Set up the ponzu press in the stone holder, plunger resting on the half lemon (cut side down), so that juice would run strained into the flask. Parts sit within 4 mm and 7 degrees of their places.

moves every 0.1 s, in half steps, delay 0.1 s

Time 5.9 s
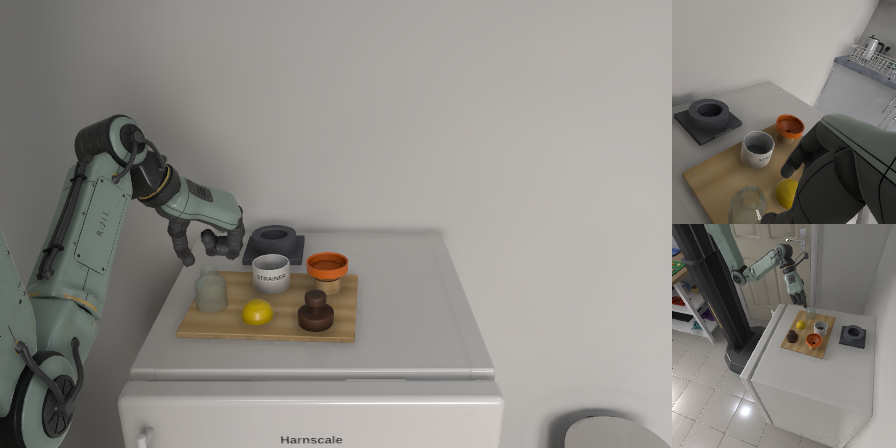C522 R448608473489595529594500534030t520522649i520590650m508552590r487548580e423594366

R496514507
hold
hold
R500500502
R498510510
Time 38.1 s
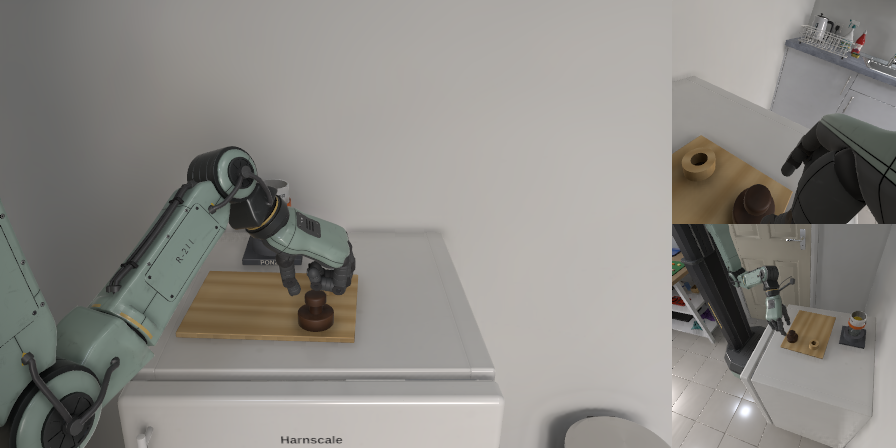C522 R492615461497595532600500508033t519520649i520592650m508552590r487548580e429594364

hold
R500502500
R498512508
R498524518500502500500t500502500i499498500
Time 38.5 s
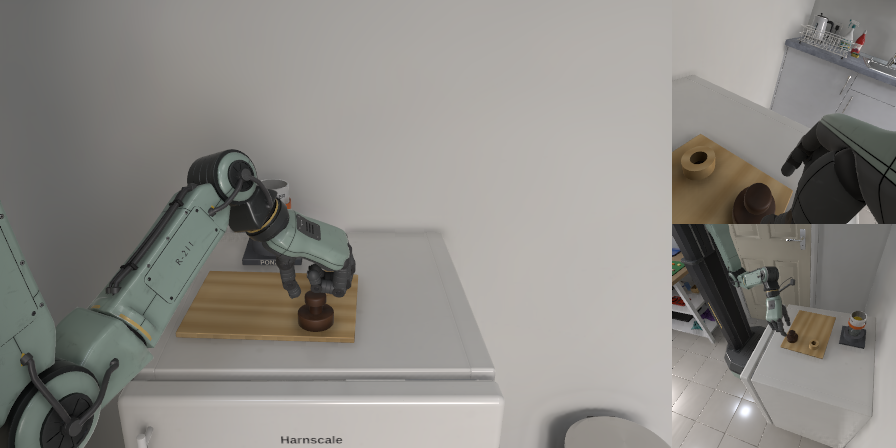C522 R492616461497595532600500508033t519520649i520592650m508552590r487548580e429594364

R497530524t500504500i500497500m500500499
R497530524t501508499i501493499m500500497r500500497
R499520516t500503500i500497500m500501500r500499500
R500508508t500504500i500496500m500500501r500500501
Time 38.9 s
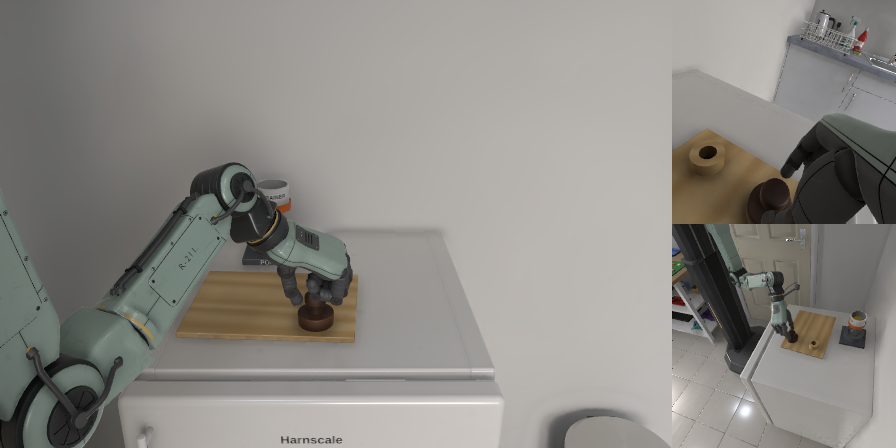C522 R492622466498595532600500507024t520526649i520587650m508553588r487548578e429594366

R500502502t500503500i500494500
Rt500504500i500495500m500500501
Rt500504500i500496500
Rt499504500i500496500
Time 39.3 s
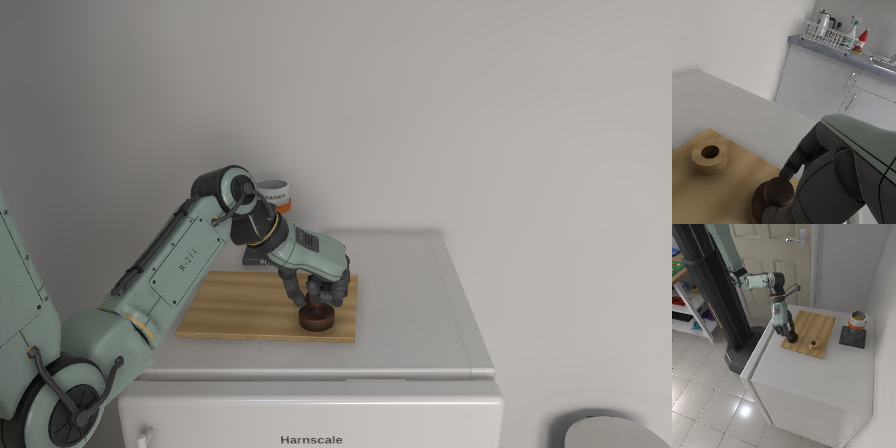C522 R492622466498595532600500507019t520530649i520583650m508552589r487548580e429594366

Rt499500500i500498500
Rt500503499i500496499m500500499r500500499
Rt501508498i501493498m500500496r500500496
R500488502t501511498i501491498
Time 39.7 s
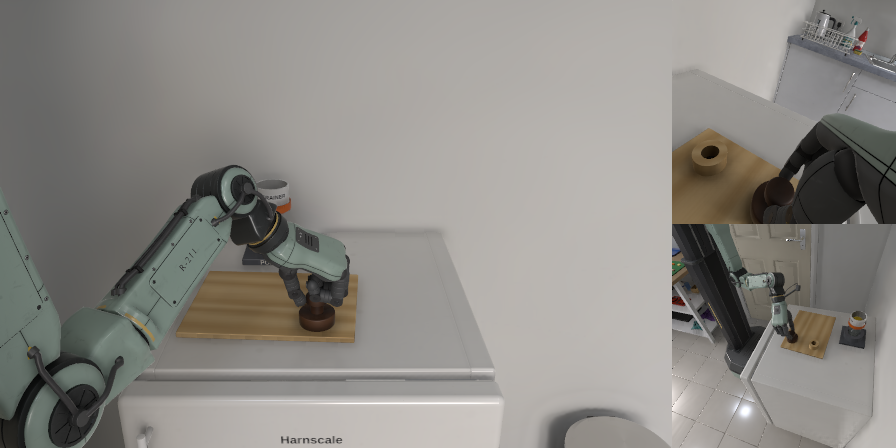C522 R492622466498595532600500507017t519531649i520581650m508553588r487548578e429594366

R498474510m500500496r500500496
R492454529t501510498i501491498m500500496r500500497
R484440550498498500500m500500496r500500497
R478432569m500500496r500500497
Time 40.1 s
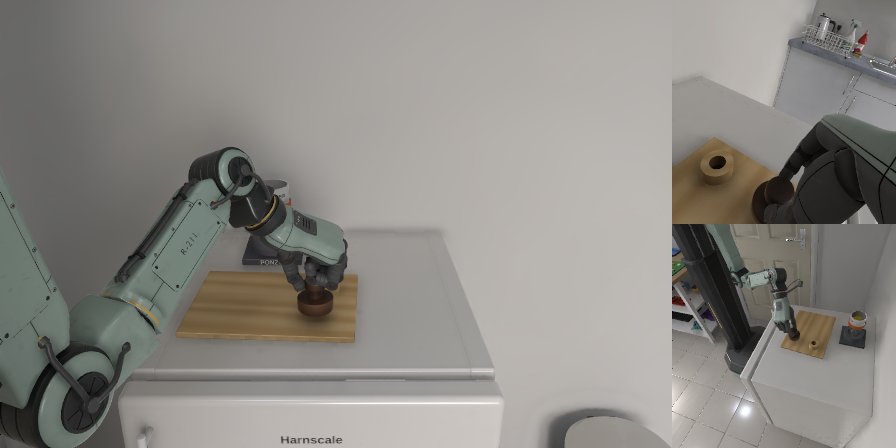C522 R490615470498595532600500507016t519532649i520581650m508553583r487549574e430593370

R474434578500498500500m500500496r500501497
R473438582500496500500
R472440584m500500497r500501497
R472440586500496502500
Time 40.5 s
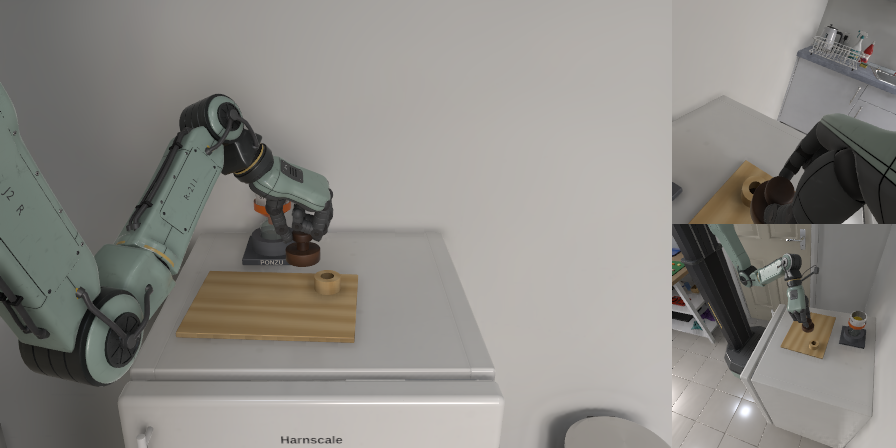C522 R484599490497595531600500509016t519532649i520581650m508553578r487550570e434586392

R471444590502496500500m500501498r500501498
R471448592502496500500
R471450590500496500500m500501499r500502499
R471452592500496500500
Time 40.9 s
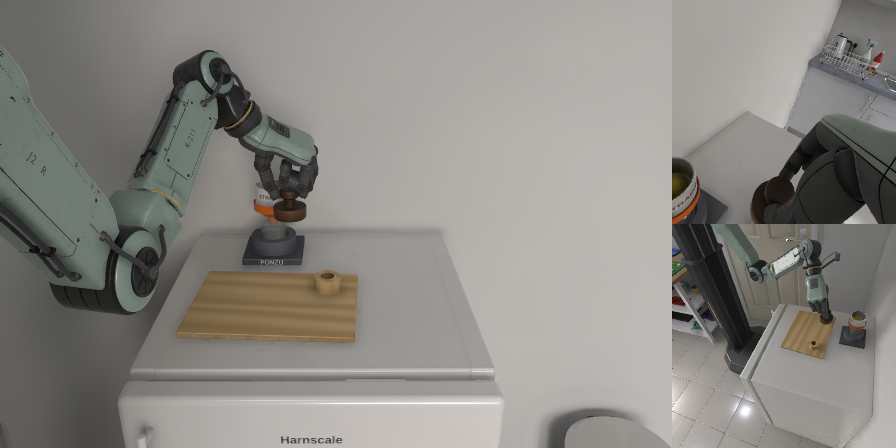C522 R477587510496595531599500512017t519532649i520581650m508554576r487551568e434575410

R468456594502496500500
R468464595
R470476594502498500500
R476496577
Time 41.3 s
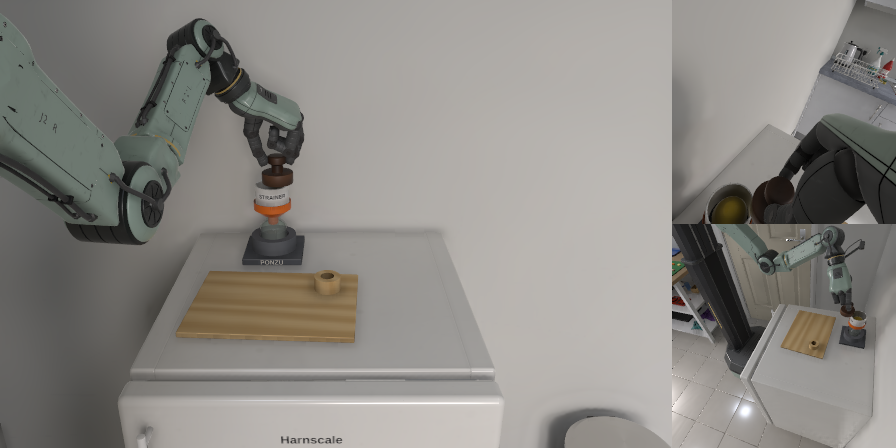C522 R470580530495595531599500514017t519532649i520581650m508554576r487552568e432561426

R482514558502498500500
R490524531
R496522509
R500516500
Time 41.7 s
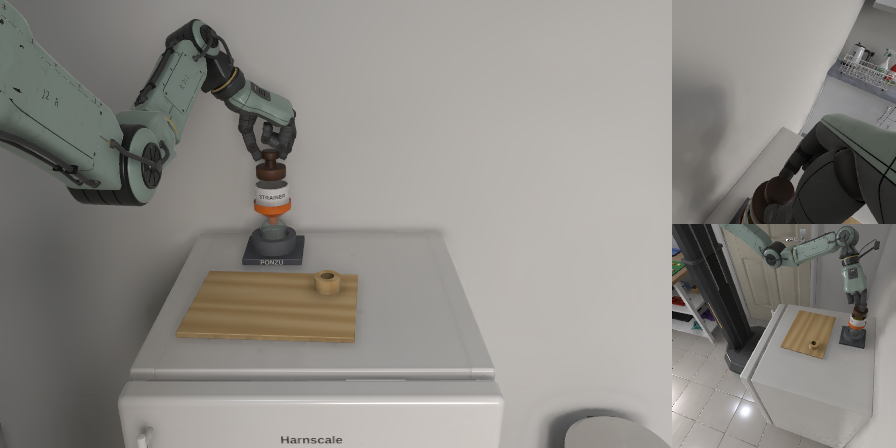C522 R467584539495595531599500515017t519532649i520581650m508554576r487552568e431556430

hold
hold
hold
R500504500
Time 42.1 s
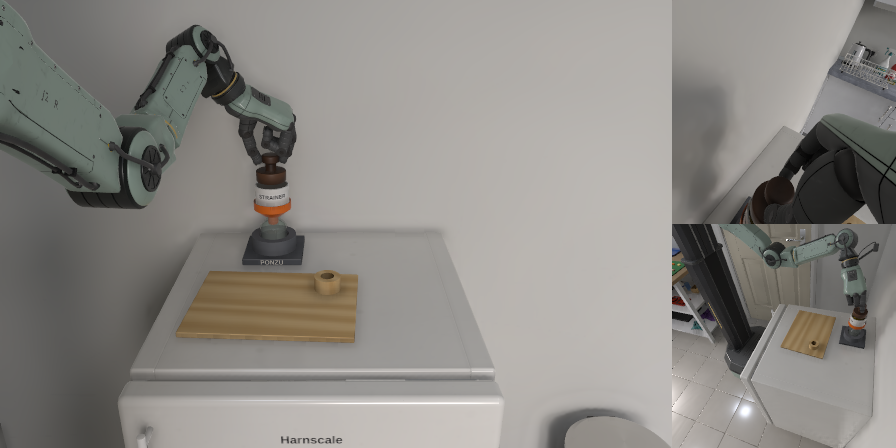C522 R467584539495595531599500515017t519532649i520581650m508554576r487552568e431556430

R502508500
R500510498
R500510498
R500510500
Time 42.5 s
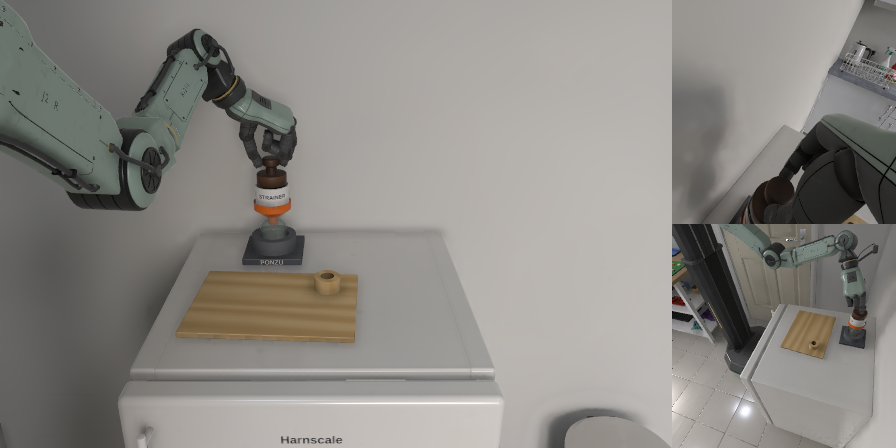C522 R467586539495595531599500515017t519532649i520581650m508554576r487552568e431557430

R500510500
R500510500
R500510500
R500510500
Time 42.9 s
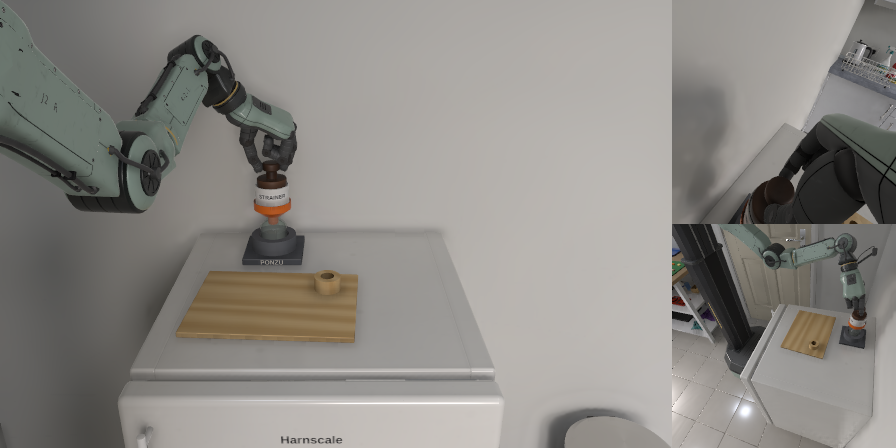C522 R467589539495595531599500515017t519532649i520581650m508554576r487552568e431557429

R500512500
R500510500
hold
Rt502509498
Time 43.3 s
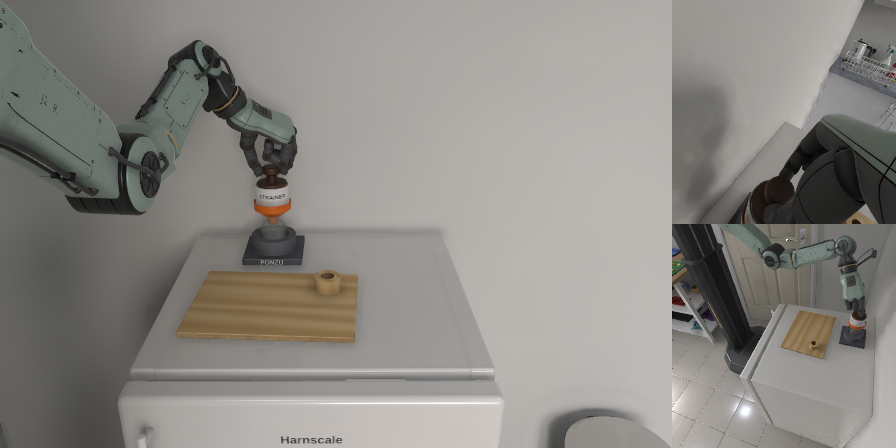C522 R467590539495595532599500515017t519532649i520581650m508554576r487552568e431557429

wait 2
R500500500t501505499i501495499
Rt500501500i500499500
Rt499500500i500501500
Rt500499500
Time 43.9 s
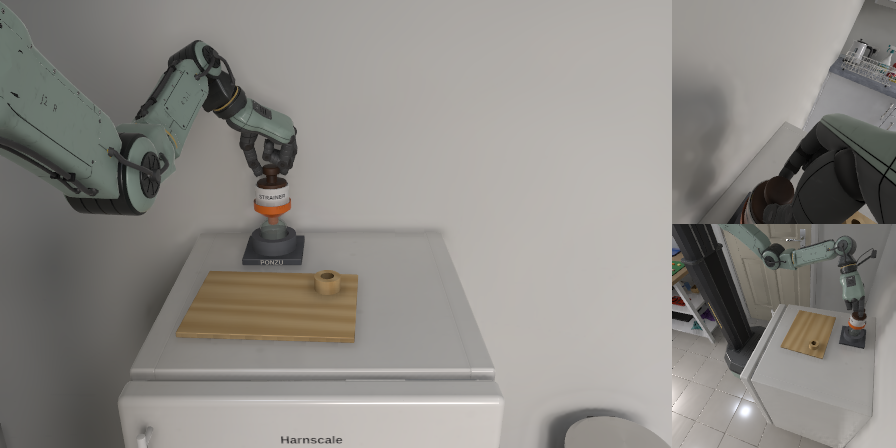C522 R467590539495595531599500515019t520530649i520583650m508554576r487552568e431558429

R500500500t500499500i500501500
R500498500t500499500i500501500
R500490498t500496500i500505500
R500478492t500492500i500508500m500499506r500498505
R498460481t500489500i500510500m500499507r500499506
R496446471t500488500i500511500m500500507r500499506
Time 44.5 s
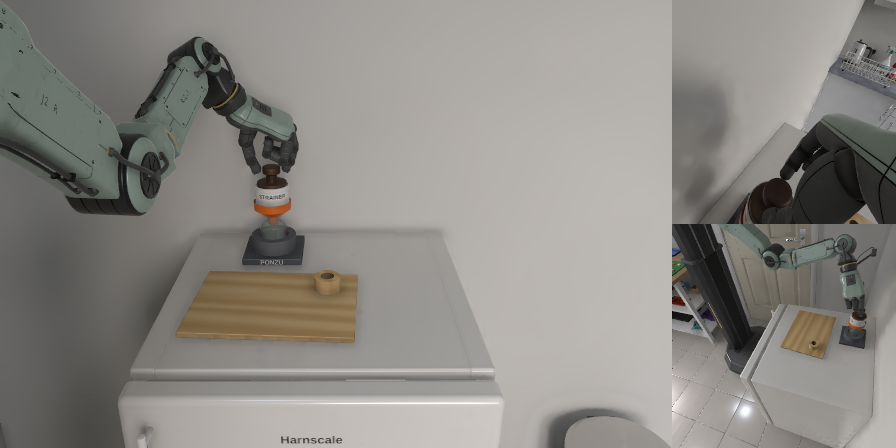C522 R467587537495595531599500515028t520524649i520589650m508553579r487551571e431558428

R489436457t500489500i500511500m500500507r500499506
R483434445t500489500i500511500m500499506r500498505
R483446445t500489500i500511500r500498504
R486462450498500500500t500489500i500510500m500500502r500499502
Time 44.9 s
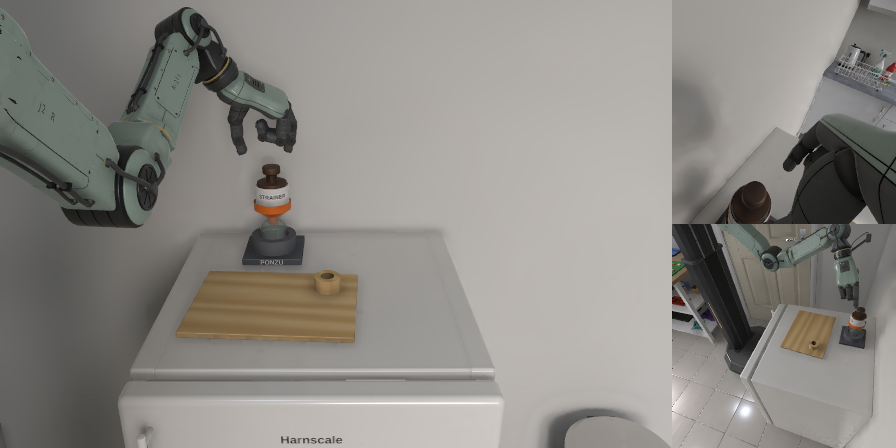C522 R464573527495595532599500515050t520509649i520604650m508552588r487549578e430562425

R489478465t500489500i500510500
R494490478
R498496489
hold
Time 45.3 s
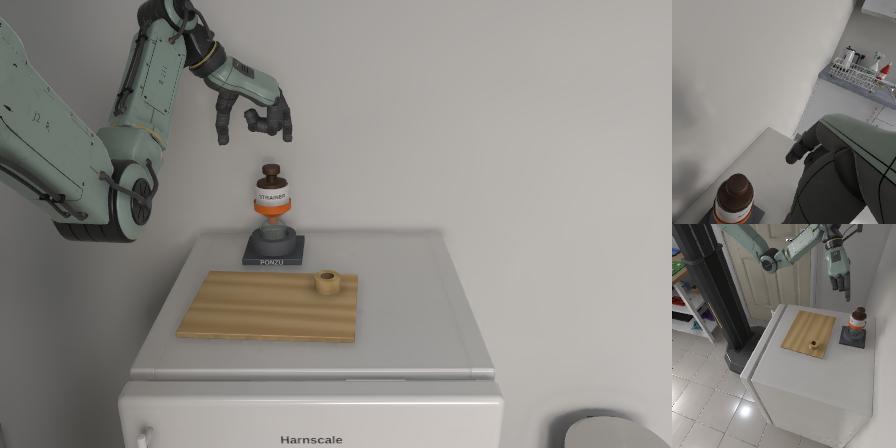C522 R463569520495595532599500515068t520497649i520616650m508553589r487548579e429564423

hold
hold
hold
hold
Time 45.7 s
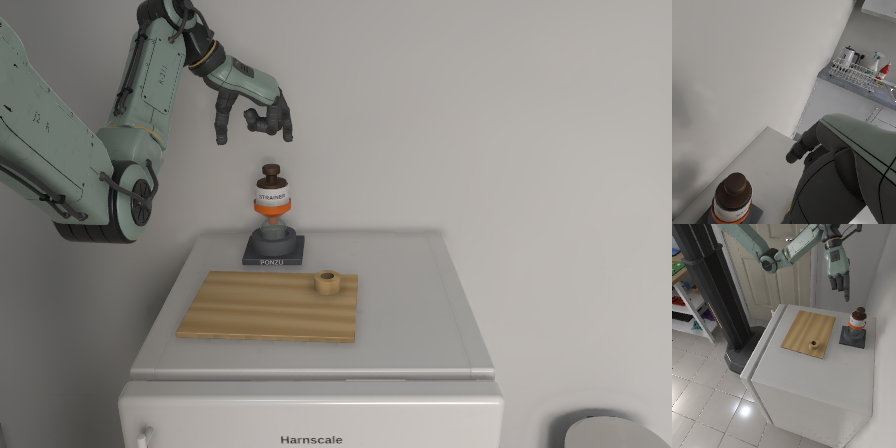C522 R463569520495595531599500515069t520497649i520616650m508553589r487548579e429564423

hold
hold
hold
hold
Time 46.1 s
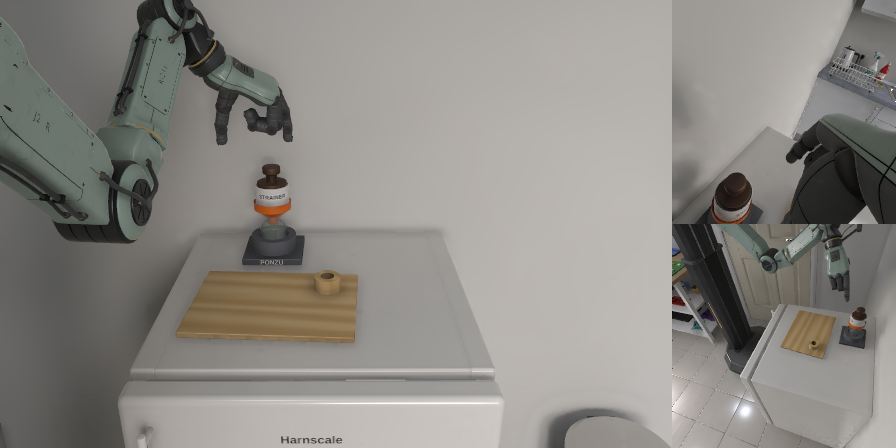C522 R463569520495595531599500515069t520497649i520616650m508553589r487548579e429564423

done
